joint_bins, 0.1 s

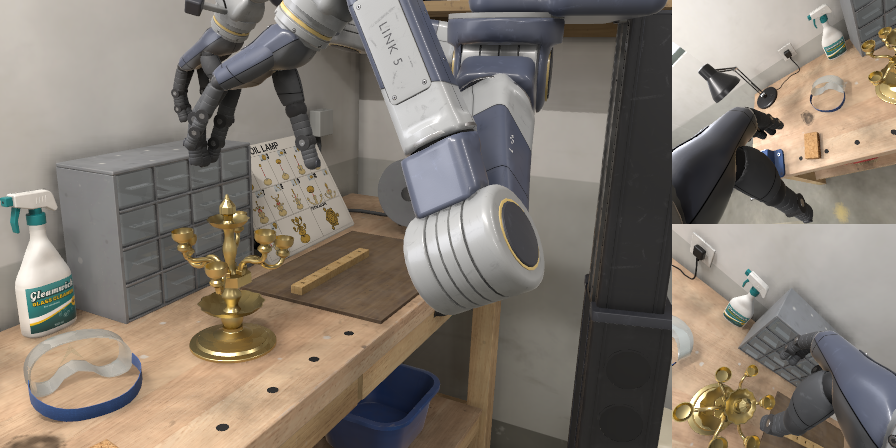R joints -5 102 -80 66 61 -104 79, 547 54 414, -5 -6 -100, 96 -28 -3, 75, tips 15 1 124, 24 91 125, 6 92 125, -10 40 66, -22 39 59. L joints -92 -67 148 123 82 -115 16, 322 374 413, 0 0 -100, -100 0 0, 96, tips 15 12 123, 21 -106 124, 4 -106 125, -13 -107 122, -28 -104 102. Torso joints 757. Base. Camera 47 1016 536, 27 -92 -28, -96 -28 0

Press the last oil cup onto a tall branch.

done
